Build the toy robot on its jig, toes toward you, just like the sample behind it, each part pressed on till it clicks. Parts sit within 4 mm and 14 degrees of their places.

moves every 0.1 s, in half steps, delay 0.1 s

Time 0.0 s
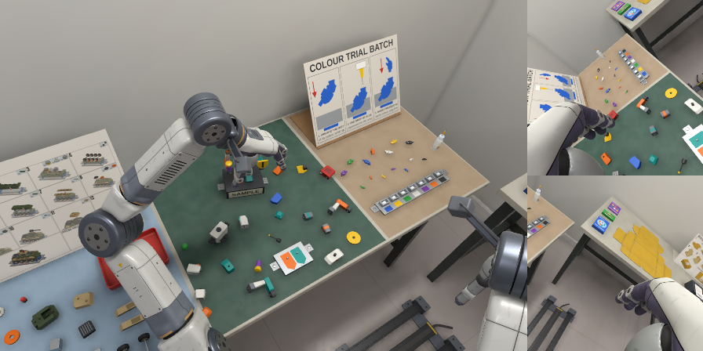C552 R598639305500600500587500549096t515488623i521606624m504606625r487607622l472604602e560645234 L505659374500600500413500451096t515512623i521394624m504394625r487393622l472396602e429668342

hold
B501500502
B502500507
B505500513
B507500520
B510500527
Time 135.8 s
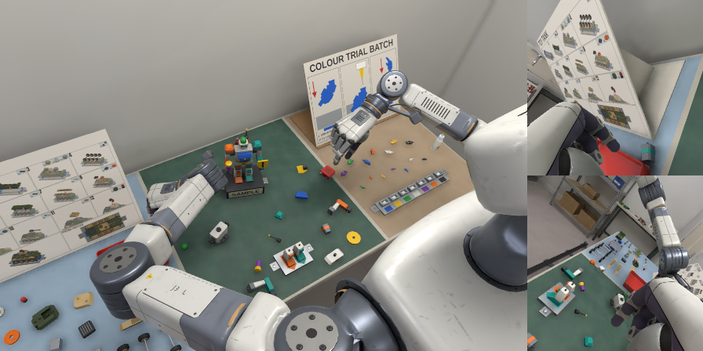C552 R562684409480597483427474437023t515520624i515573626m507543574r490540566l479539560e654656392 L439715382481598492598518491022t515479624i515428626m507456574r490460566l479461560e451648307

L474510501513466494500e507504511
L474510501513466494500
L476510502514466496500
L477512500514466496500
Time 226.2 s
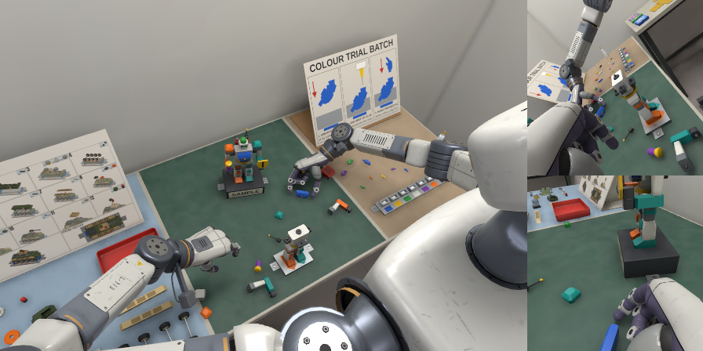C552 R542736417489576436401500516037t515511624i515582625m506543574r490541564l478540557e623666394 L486704341521597515421526444027t515482624i515424625m507456574r490460566l479461559e436618259

Rr500499501l500500502
Rr500499501
hold
Rl501499501
R499498502t500496500i500504500
R501488503
R501476505
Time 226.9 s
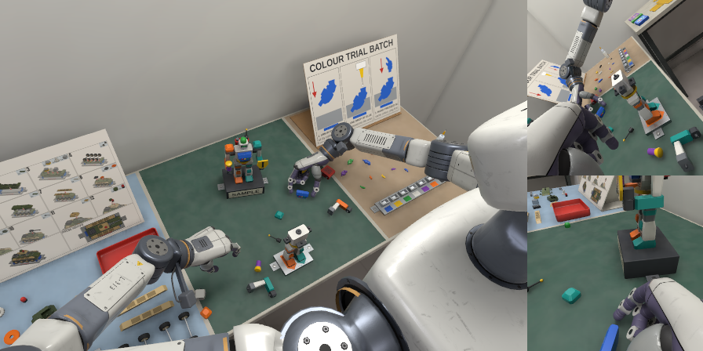C552 R542736418489576436401500517038t515510624i515583625m506544574r490540566l479539560e623666395 L486704341521597515421526444027t515482624i515424625m507456574r490460566l479461559e436618259

R503460511504500500500
R500450512510500499500
R501456505521500496500e546466516
R502468497529500494500
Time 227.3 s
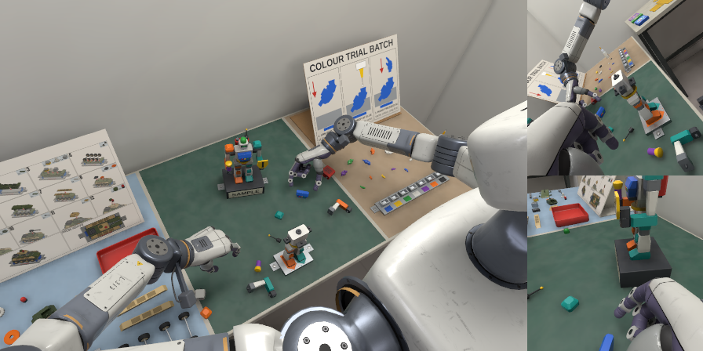C552 R542728420489579439401500517043t515507624i515586625m506544574r490540566l479539560e628662396 L486704341521597515421526444027t515482624i515424625m507456574r490460566l479461559e436618259

R501478491534500494500
R500484488536500494500
R498488487538500495500
R498492487536500494500
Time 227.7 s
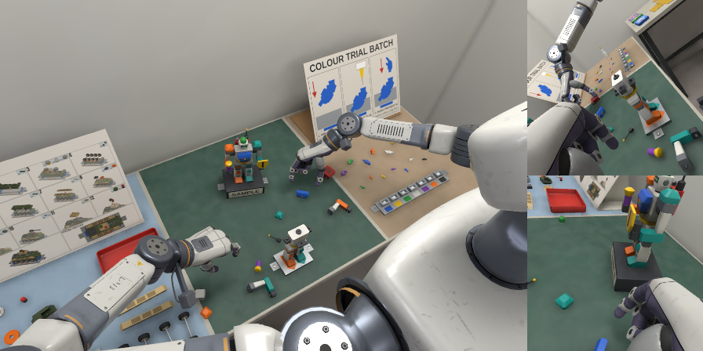C552 R543723419494591460401500517043t515507624i515586625m506544574r490540566l479539560e638655399 L486704341521597515421526444027t515482624i515424625m507456574r490460566l479461559e436618259

R498496487536500494500
R498498487535502495500
R498506487533500496500
R499514490528500496500e504496500
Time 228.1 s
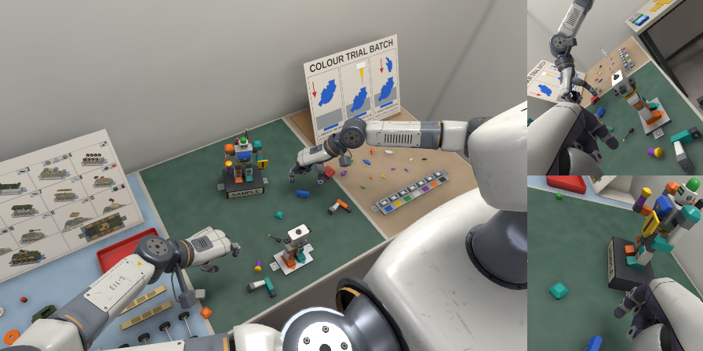C552 R542723417497599486402500517043t515507624i515586625m506544574r490540566l479539560e643651400 L486704341521597515421526444027t515482624i515424625m507456574r490460566l479461559e436618259

R499520495518500497500
R498520499
R500516500
R502506501
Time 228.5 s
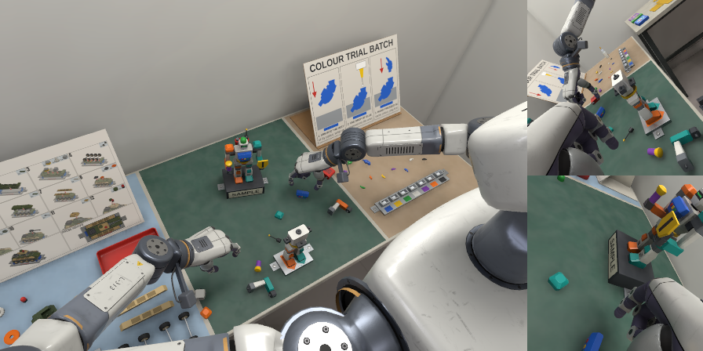C552 R542726416499600500401500517043t515507624i515586625m506544574r490540566l479539560e643651399 L486704341521597515421526444027t515482624i515424625m507456574r490460566l479461559e436618259

hold
hold
R501520498t500506500i500495500
R501538498
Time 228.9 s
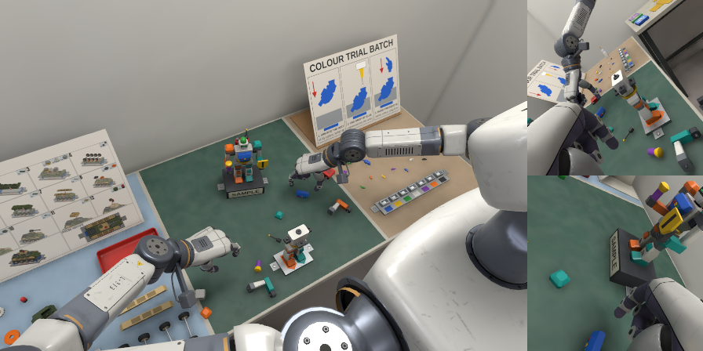C552 R542727417500600500401500517043t515507624i515586625m506544574r490540566l479539560e643652399 L486704341521597515421526444027t515482624i515424625m507456574r490460566l479461559e436618259

R501540498i500495500
R500528500t500504500i500495500
R499518502t500503500i500495500
R500510500t500503500i500495500
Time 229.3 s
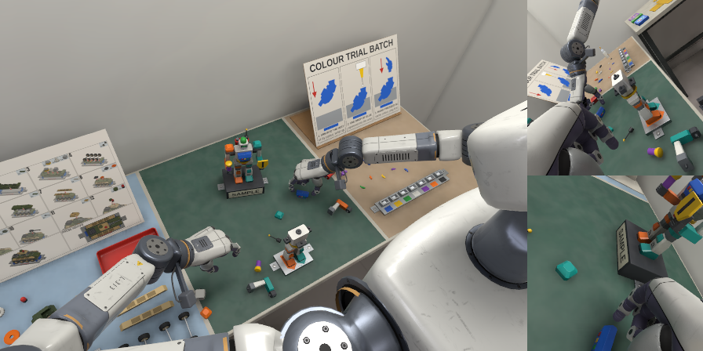C552 R542734416500600500401500517034t515513624i515580625m506544574r490540566l479539560e641655398 L486704341521597515421526444027t515482624i515424625m507456574r490460566l479461559e436618259

Rt500504500i500495500
R500502500t500504500i500494500
Rt500504500i500495500
Rt500504500i500494500
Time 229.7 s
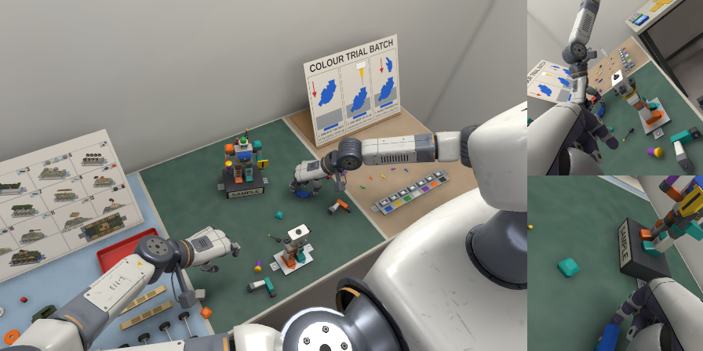C552 R542735416500600500401500517026t515518624i515573626m506543574r490540566l479539560e641655398 L486704341521597515421526444027t515482624i515424625m507456574r490460566l479461559e436618259

Rt500501500i500499500
Rt500507499i501492498m500500499r500500499l500500499
Rt501514497i502485496m500500497r500500497l500500497
Rt502520495i503480494
Rm500500497r500500497l501500497
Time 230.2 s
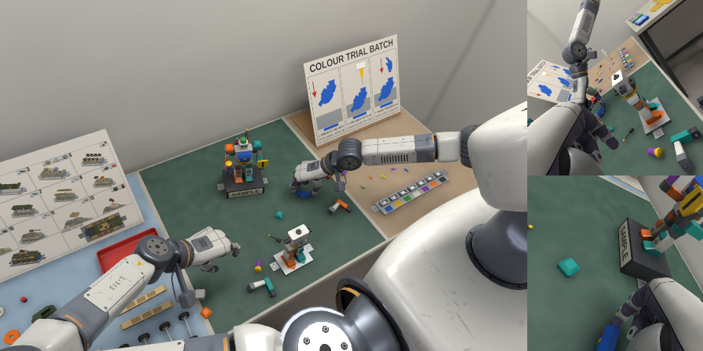C552 R542735416500600500401500517022t515520624i515570625m506544573r490540565l479539559e641655398 L486704341521597515421526444027t515482624i515424625m507456574r490460566l479461559e436618259

Rt502520496i503480495m500500497r500500497l501501497
R500498500m500500497r500500497
R500486500m500500497r500500497l500500498
R500472500m500500497r500500497l500500498
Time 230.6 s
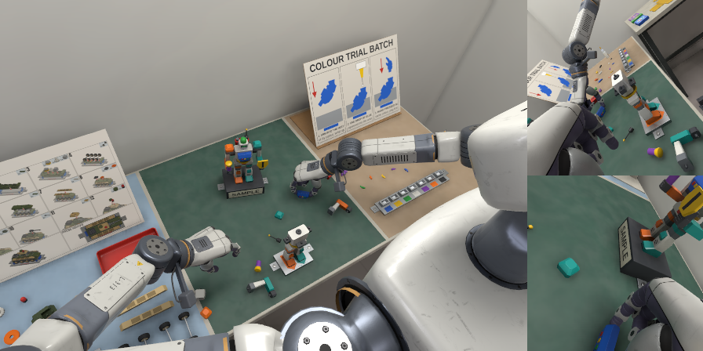C552 R542735416500600500401500517021t515520624i516570625m507544569r490540561l479540555e641655398 L486704341521597515421526444027t515482624i515424625m507456574r490460566l479461559e436618259

R501454498
R501440494500498500500t502520495m500500497r500501498l500501498
R500424481500492500500
R498412464500488500500
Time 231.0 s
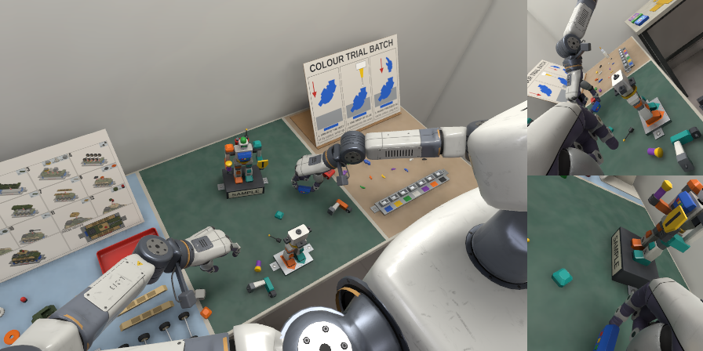C552 R543726416499600500401499517021t515520624i516570626m507544566r491540558l479540553e643652399 L486704341521597515421526444027t515482624i515424625m507456574r490460566l479461559e436618259

R497410447500482500500m500501498r499501499l500501499e516460512
R497414431498478499500e512462512
R498424420498476499500e507470509
R496432412498474499500r500502499
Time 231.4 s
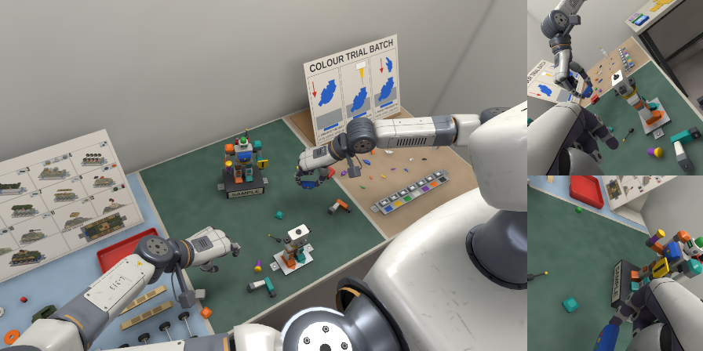C552 R542708405499600500400499505022t515521624i516570626m507545563r490541557l478541551e647644401 L486704341521597515421526444027t515482624i515424625m507456574r490460566l479461559e436618259

R495442406498474499500
R494448401500474500500
R494460396500472500500
R494472392498470499500
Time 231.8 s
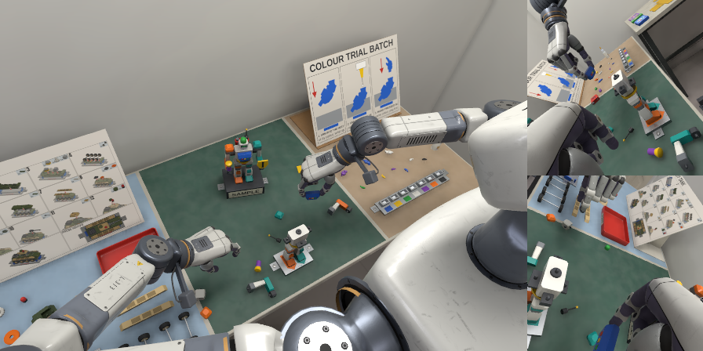C552 R541694385499600500401499486022t515521624i516570626m507545563r490543556l478542551e646641403 L486704341521597515421526444027t515482624i515424625m507456574r490460566l479461559e436618259

R494486392498470499500
R491502397498468499500
R487522411498470499500e449524504
R486538434500474500500e453524500
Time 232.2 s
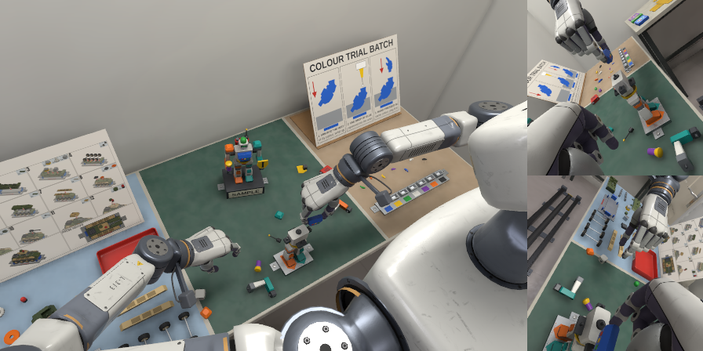C552 R540691362500600500407500464022t515521624i516570626m507545563r490543556l478542551e638644404 L486704341521597515421526444027t515482624i515424625m507456574r490460566l479461559e436618259

R482542471499482502500
R483540501499488502500
R484530519
R489518519
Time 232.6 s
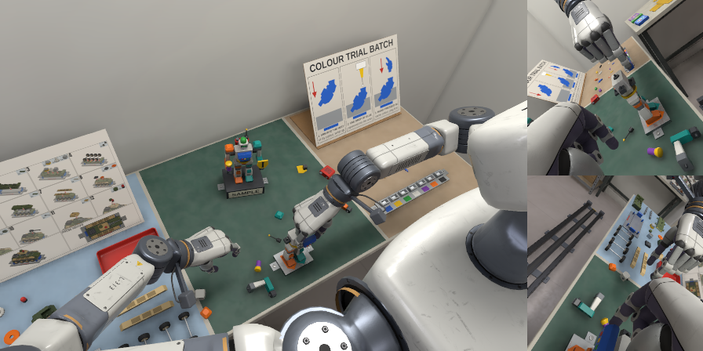C552 R536699355499600500413499450022t515521624i516570626m507545563r490543556l478542551e631648404 L486704341521597515421526444027t515482624i515424625m507456574r490460566l479461559e436618259

R494506510t503520495
R498502503
hold
hold
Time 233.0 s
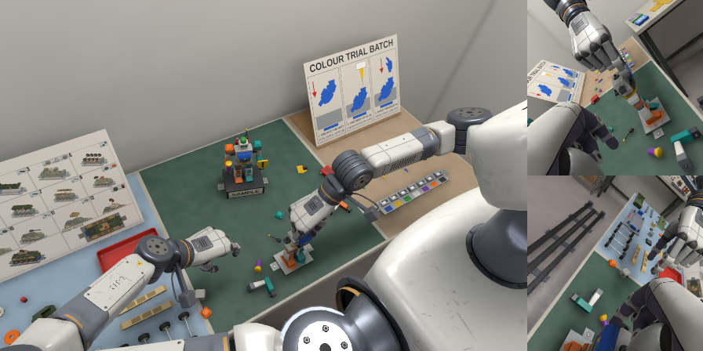C552 R535702357499600500413499450022t516521624i516570626m507545563r490543556l478542551e630649404 L486704341521597515421526444027t515482624i515424625m507456574r490460566l479461559e436618259

R498504503502500501500 Le500508496
R495506504503500502500
R496504502
R497502501
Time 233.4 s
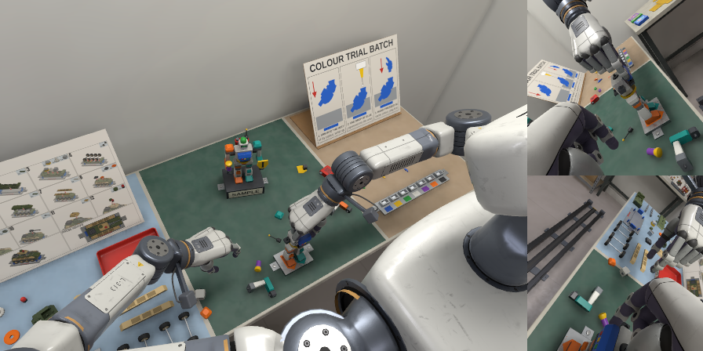C552 R535703358499600501413499450022t516521624i516570626m507545563r490543556l478542551e630650404 L486704341521597515421526444027t515482624i515424625m507456574r490460566l479461559e436619258

R500508500
R500508500
R500506500
R500506500
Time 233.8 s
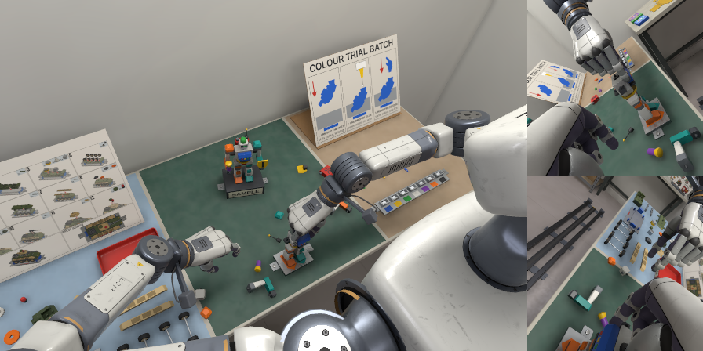C552 R534704358498600501413499450022t516521624i516570626m507545563r490543556l478542551e630651404 L486704341521597515421526444027t515482624i515424625m507456574r490460566l479461559e436619258

hold
hold
hold
R500504500
R500508500
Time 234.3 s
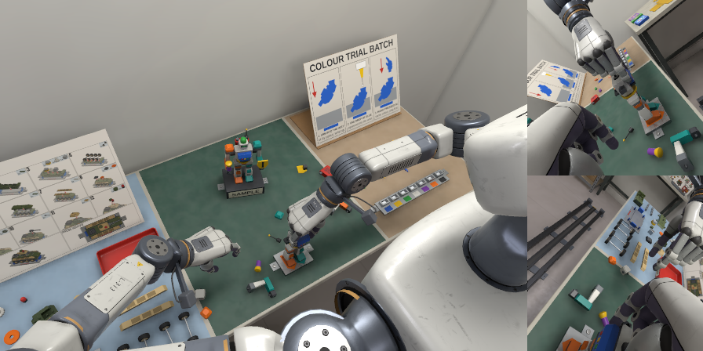C552 R534704358498600501413499450022t516521624i516570626m507545563r490543556l478542551e630651404 L486704341521597515421526444027t515482624i515424625m507456574r490460566l479461559e436619258

R500508500
R500510500
hold
hold
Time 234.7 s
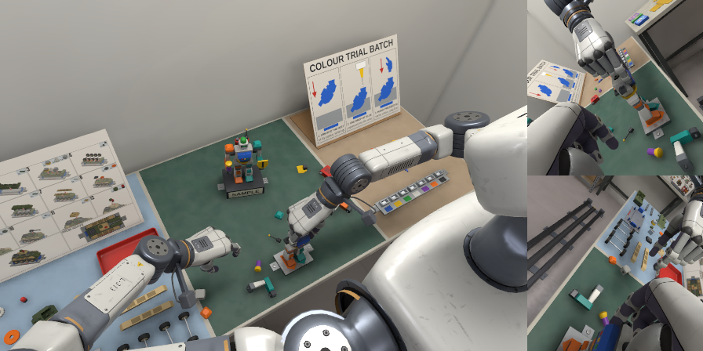C552 R534705358498600501413499450022t517521624i516570626m507545563r490543556l478542551e630651403 L486704341521597515421526444027t515482624i515424625m507456574r490460566l479461559e436619258

R502504501
R502500501
R500496500500500500500
R500494500
hold
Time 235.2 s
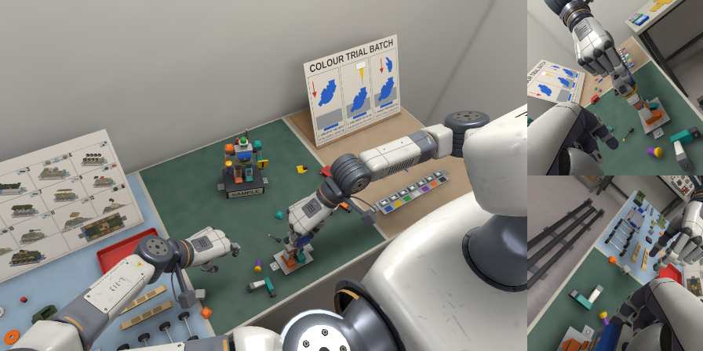C552 R534705358498600501413499450022t517521624i516570626m507545563r490543556l478542551e630651403 L486704341521597515421526444027t515482624i515424625m507456574r490460566l479461559e436619258

hold
Rt501515497i501485496
R501500498t500505499i500495499
Rt500499500i500501500
Rt500497500i500503500
Rt501495500i501505500
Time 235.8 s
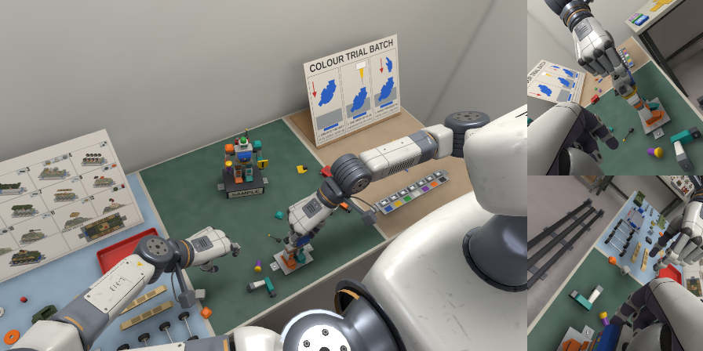C552 R534705358498600501413499450024t516519624i516572626m507545563r490543556l478542551e630651403 L486704341521597515421526444027t515482624i515424625m507456574r490460566l479461559e436619258

Rt500491500i500511500m500499505r500499502l500500503
Rt499494500i500509500m500498507r500498506l500499503
Rt499497500i499505500m500498508r500499504l501498506
Rt499503500i499499499m500500507r500499508l501497505
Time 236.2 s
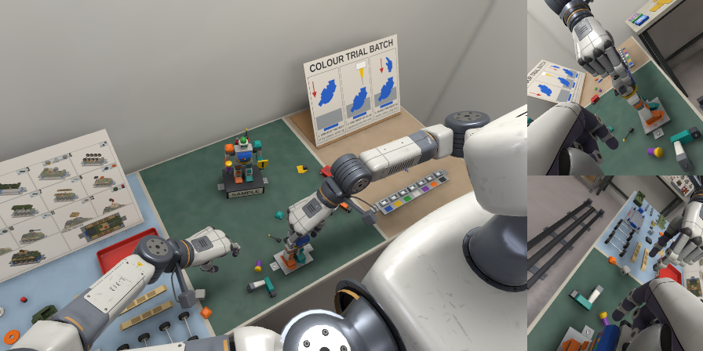C552 R534704358498600501413499450036t516512624i516582626m507543568r490541560l478541554e630651403 L486704341521597515421526444027t515482624i515424625m507456574r490460566l479461559e436619258

R500492500t499507500i499496499l501499505
R500480500i500495500r500499504l500500503
R502464501t500501500i500499500
R502448501500498500500t500505500i500494500m500500499r500500499l500500499
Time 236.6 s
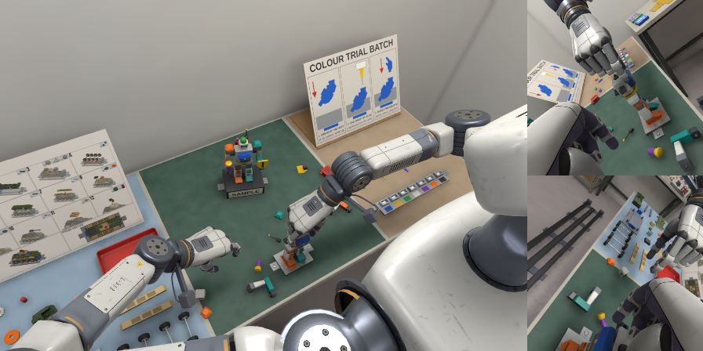C552 R534702358498600501413499450029t515517624i515578625m507543574r490540566l479539559e630650404 L486704341521597515421526444027t515482624i515424625m507456574r490460566l479461559e436619258

R503448506497490498500t500499500i500499500m500500501r499500500l501500500
R508460514492478493500t501508499i501491499m500500499r500500499l500500499
R513476522489468491500t500499500i500501500m500500501r500500501l500500501
R514490524489464491500i500501500
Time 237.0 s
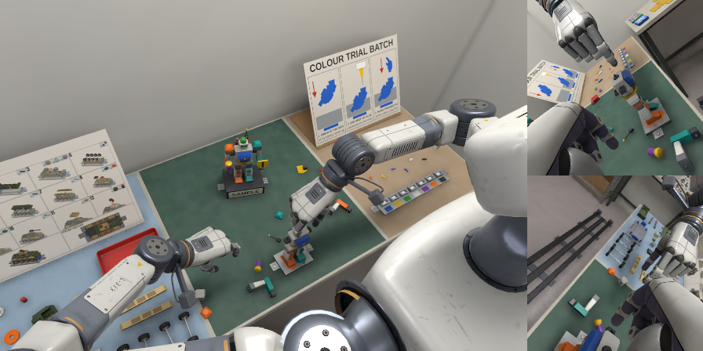C552 R536692359501600498419499441022t515521624i516572625m507543573r490540566l479539559e629644406 L486704341521597515421526444027t515482624i515424625m507456574r490460566l479461559e436619258

R514502527489466491500
R514508527490466489500
R516512528491464488500
R516514528491464488500
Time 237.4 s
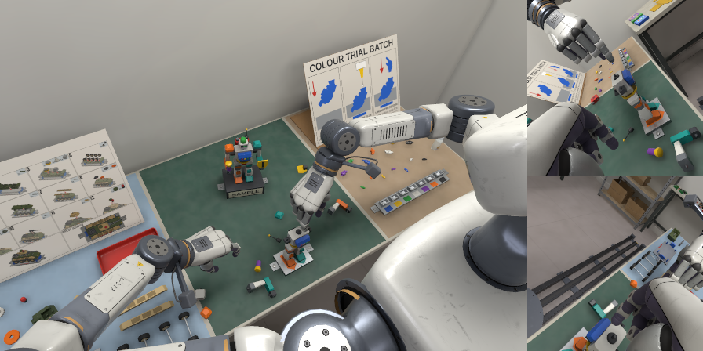C552 R539692365509599492437499422026t515518624i515575625m507543574r490540567l479539560e627642407 L486704341521597515421526444027t515482624i515424625m507456574r490460566l479461559e436619258

R516518528491466488500e468498502
R518520529494466487500
R518520529495464485500
R518522529495464485500
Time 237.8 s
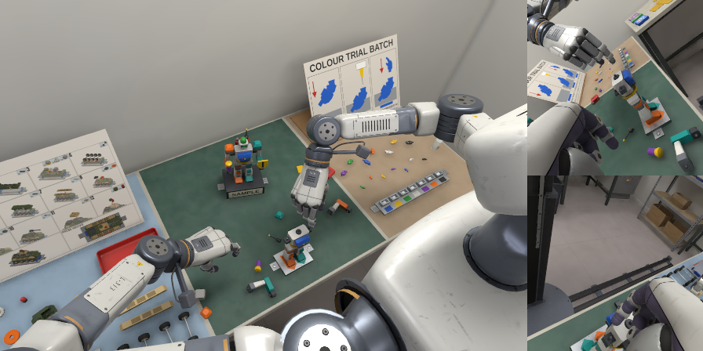C552 R543696371521597490459499409026t515518624i515575625m507543574r490540567l479539560e621642408 L486704341521597515421526444027t515482624i515424625m507456574r490460566l479461559e436619258

R518524529496466486500
R518524529497466485500
R518524529499464486500
R518524529499464486500
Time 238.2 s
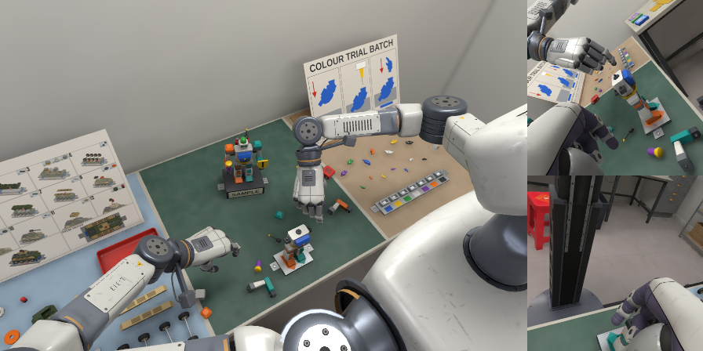C552 R547700377532595493481499402026t515518624i515575625m507543574r490540567l479539560e613644407 L486704341521597515421526444027t515482624i515424625m507456574r490460566l479461559e436619258

R519524527502466485500
R519524527502466485500
R519526527502466485500e457496493
R517526526504466486500e455480497
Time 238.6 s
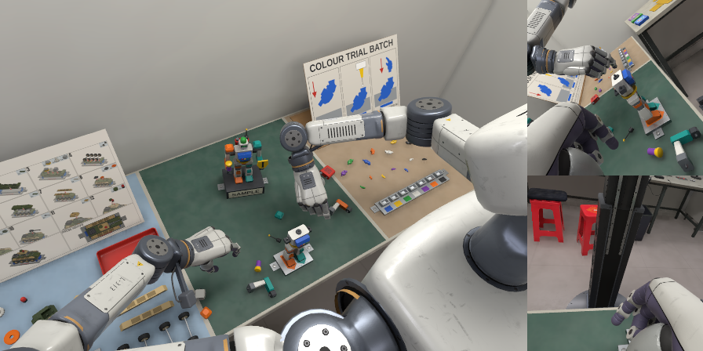C552 R552706384543590504510499400026t515518624i515575625m507543574r490540567l479539560e604644406 L486704341521597515421526444027t515482624i515424625m507456574r490460566l479461559e436619258

R517526526504464486500e450468498
R518526525504464486500e454472496
R518526525505466487500e457478493
R518526525507466488500e458482492
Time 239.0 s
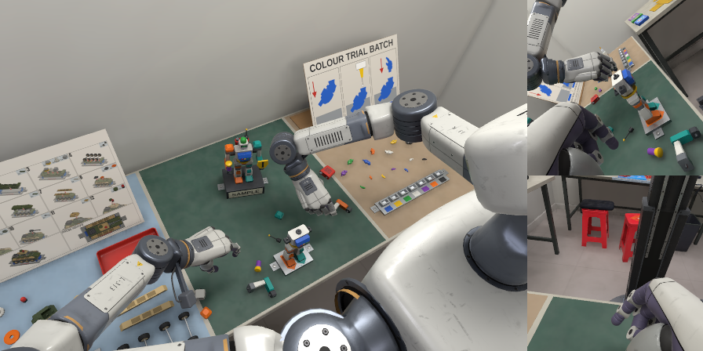C552 R556712390550585518535499406026t515518624i515575625m507543574r490540567l479539560e594640405 L486704341521597515421526444027t515482624i515424625m507456574r490460566l479461559e436618258

R518526525507466488500e467492490
R519528523508464486500e469506486
R518528520510466487500e473510486
R518530517511466490500
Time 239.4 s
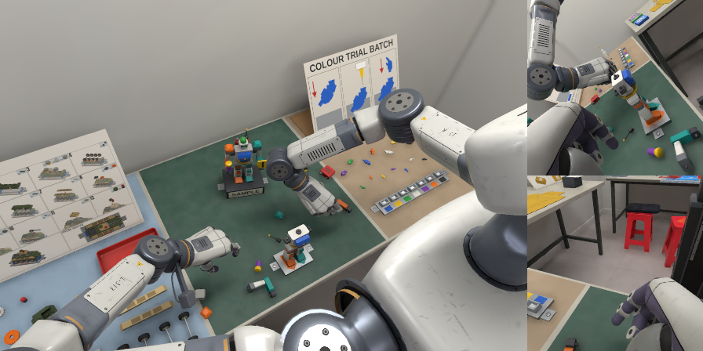C552 R560717396551578536558500419026t515518624i515575625m507543574r490540567l479539560e586638403 L486704341521597515421526444027t515482624i515424625m507456574r490460566l479461559e436618258

R514534515510468492500
R512538512507472492500
R508536507506482494500e490528485
R503528502
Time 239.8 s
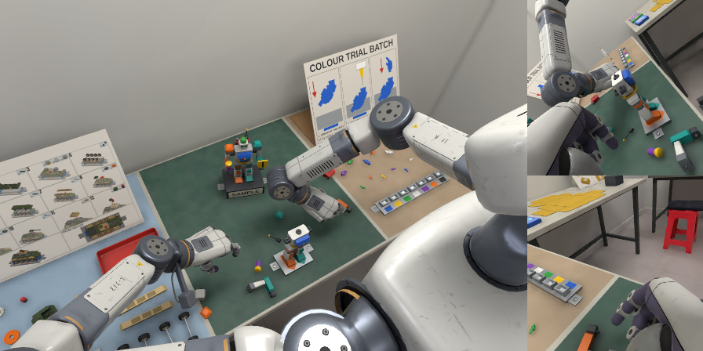C552 R563725400546573551574500433026t515518624i515575625m507543574r490540567l479539560e582641400 L486704341521597515421526444027t515482624i515424625m507456574r490460566l479461559e436619258

R500518500500498500500
hold
hold
hold
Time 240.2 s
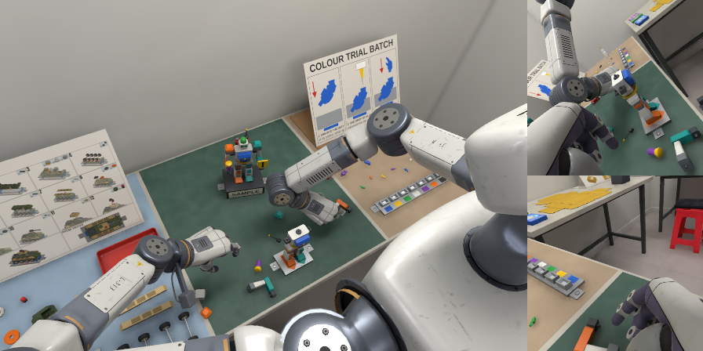C552 R563728400545572552576500434026t515518624i515575625m507543574r490540567l479539560e582645398 L486704341521597515421526444027t515482624i515424625m507456574r490460566l479461559e436618258

R500520500502500501500t500505500i500496500
R499540502503502499500
R500540500t500505500i500496500
R498530499t500504500i500496500
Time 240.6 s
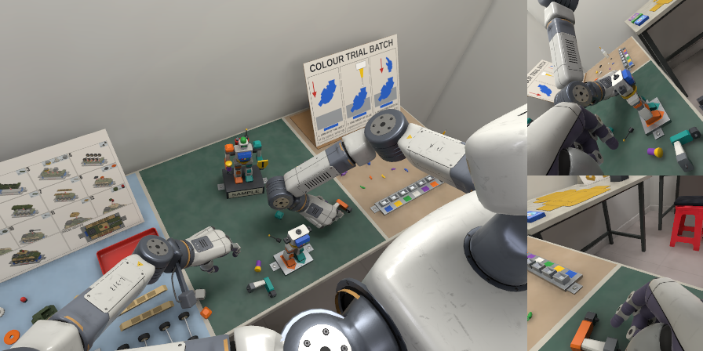C552 R563733400546571553575501434020t515522624i515572625m507543574r490540567l479539560e581648396 L486704341521597515421526444027t515482624i515424625m507456574r490460566l479461559e436618258

R498518499t500504500i500496500
R500510500t500504500i500496500
Rt500504500i500496500
Rt500504500i500496500
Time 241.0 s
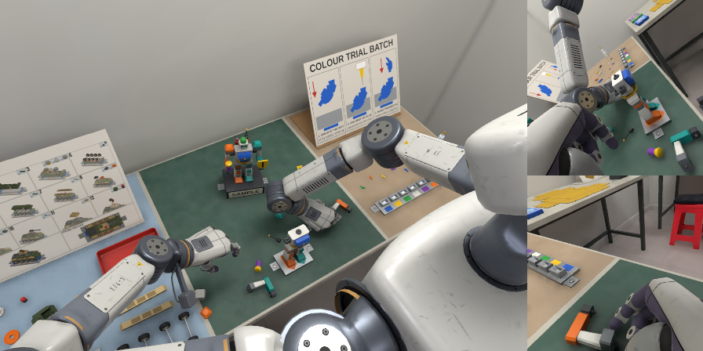C552 R563737400546571553575501434014t515527624i515567625m507543574r490540567l479539560e579651394 L486704341521597515421526444027t515482624i515424625m507456574r490460566l479461559e436618258

Rt500504500i500496500
Rt500504500i500496500
Rt500504500i500496500
Rt499504500i500496500
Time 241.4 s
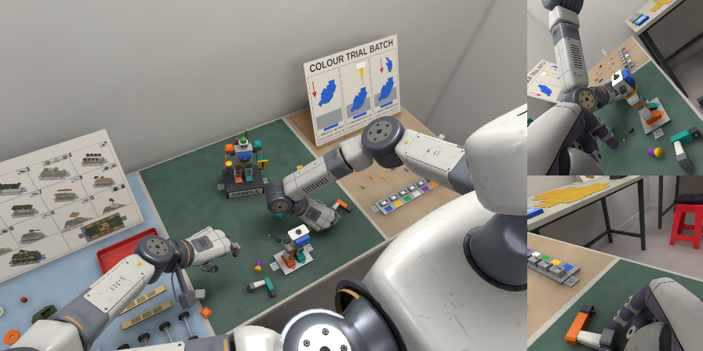C552 R563737400546571553575501434007t515531625i515563625m507543574r490540567l479539560e580651394 L486704341521597515421526444027t515482624i515424625m507456574r490460566l479461559e436618258

Rt500503499i500497499r500500499
Rt500508497i501492497m500500498r500500497l500500498
Rt501513495i502487495m500500497l501500497
Rt501513496m500500497r500500497
R500498500t501513496m500500497r500500497l501501497
R500488500i502488496m500500497r500500497
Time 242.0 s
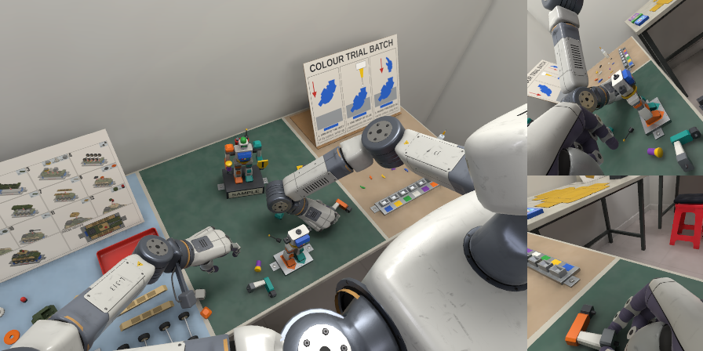C552 R563737400546571553575501434004t515533624i516561625m507543572r490540564l479539557e580651394 L486704341521597515421526444027t515482624i515424625m507456574r490460566l479461559e436618258

R500474500m500500497r500500497l500500498
R498456499499500502500m500500497r500500497l500500498
R497440498498500503500
R492424493490502508500t502513496m500500497r500501497l500501498e522442534
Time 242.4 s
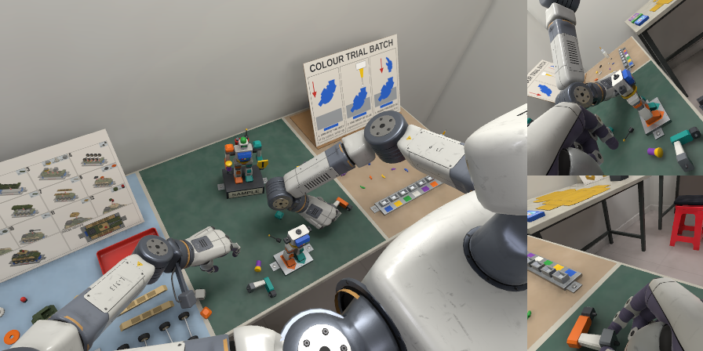C552 R563731400545572553575501434004t515533624i516561625m507544568r490540560l479540554e581648397 L486704341521597515421526444027t515482624i515424625m507456574r490460566l479461559e436618258

R487410487483504513500e530436536
R477402480480506518500m500500497l500501498e533434534
R473402475475508522500e529428529
R469408470474508524500m500501498r500501499l500501499e528426523
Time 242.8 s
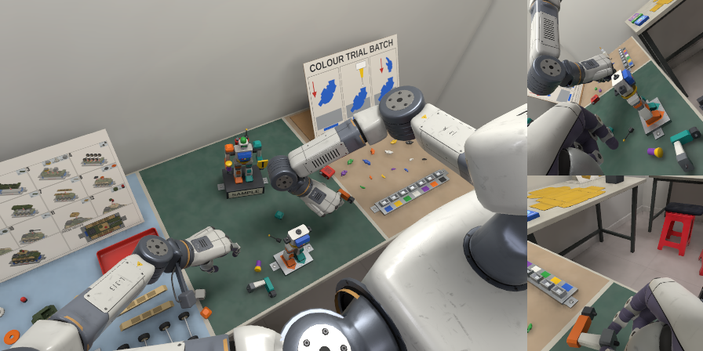C552 R560713397539581544574501432005t515533624i516561625m507544565r490541557l478541552e587635404 L486704341521597515421526444027t515482624i515424625m507456574r490460566l479461559e436618258

R465418468474508524500e528456516
R464428467473508526500e530474513
R465438465473508526500r499501499
R463444464473508526500
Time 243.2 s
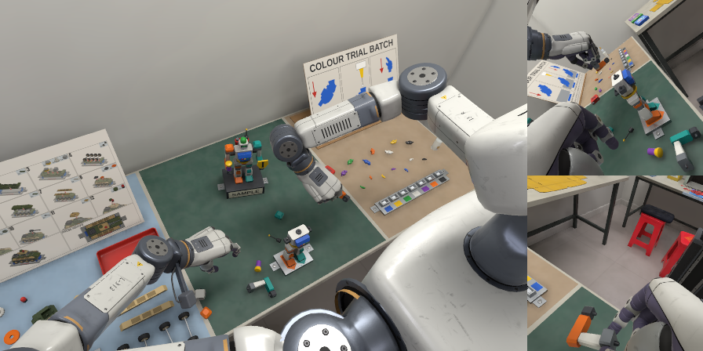C552 R552696389524594525570501428005t515533624i516561625m507545563r490542556l478542551e594624408 L486704341521597515421526444027t515482624i515424625m507456574r490460566l479461559e436619258

R463452464475508527500
R461460463474508529500
R463466464474508529500
R464474463477506528500
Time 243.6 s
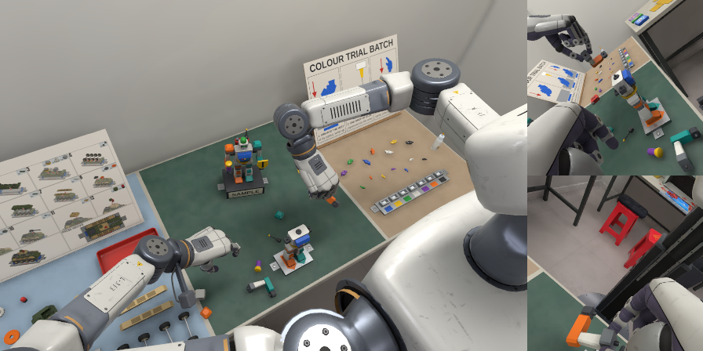C552 R543685380505600506565501424005t515533624i516561625m507545563r490542556l478542551e599622409 L486704341521597515421526444027t515482624i515424625m507456574r490460566l479461559e436618258

R464480463477506528500e515512502
R464488463475508530500e518520501
R463494464477508531500e521526501
R466502464477508531500e522534499
